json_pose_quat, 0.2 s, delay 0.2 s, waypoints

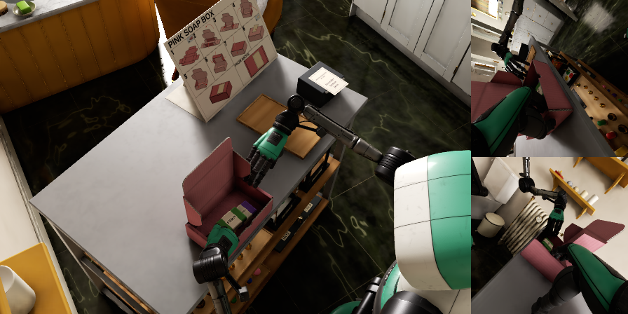R 568 -168 798, 7 39 -92, -10 92 38, 96, tips 15 -12 123, 21 107 124, 4 107 125, -13 107 122, -28 105 102. L 533 101 788, 46 1 -89, 0 100 1, 4, tips 13 -38 123, 19 -57 125, 4 -57 125, -13 -58 121, -28 -88 110. Base. Camera 173 475 1904, 36 -47 -81, -80 -60 -1
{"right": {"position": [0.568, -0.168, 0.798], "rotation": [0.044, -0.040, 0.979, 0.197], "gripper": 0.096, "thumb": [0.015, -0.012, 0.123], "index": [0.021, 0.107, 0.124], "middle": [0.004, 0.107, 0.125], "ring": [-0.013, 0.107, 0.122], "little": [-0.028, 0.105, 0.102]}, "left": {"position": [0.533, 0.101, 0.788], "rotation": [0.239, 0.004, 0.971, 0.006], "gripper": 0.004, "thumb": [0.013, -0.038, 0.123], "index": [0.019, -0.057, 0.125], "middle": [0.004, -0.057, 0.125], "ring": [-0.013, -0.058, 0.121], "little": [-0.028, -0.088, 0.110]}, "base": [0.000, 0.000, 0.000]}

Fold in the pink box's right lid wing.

{"right": {"position": [0.562, -0.171, 0.802], "rotation": [0.038, -0.028, 0.983, 0.177], "gripper": 0.092, "index": [0.020, 0.091, 0.128], "middle": [0.004, 0.097, 0.127], "ring": [-0.012, 0.107, 0.121], "little": [-0.028, 0.104, 0.102]}, "left": {"position": [0.531, 0.100, 0.795], "rotation": [0.237, 0.008, 0.971, 0.007], "gripper": 0.010, "thumb": [0.013, -0.034, 0.123], "index": [0.019, -0.060, 0.125], "middle": [0.004, -0.061, 0.126], "ring": [-0.013, -0.062, 0.121], "little": [-0.028, -0.091, 0.109]}}
